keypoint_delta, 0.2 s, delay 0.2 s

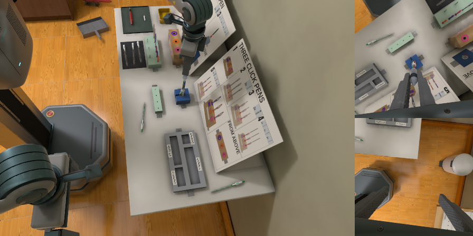R -195 635 101, 0 100 0, 11 0 -99, 128. L 90 723 594, 0 100 0, 26 0 97, 17. Camera 922, 7 88 47, 100 -8 0

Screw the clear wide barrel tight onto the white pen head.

R500500500500500500500500500 L501544499499501496501501506
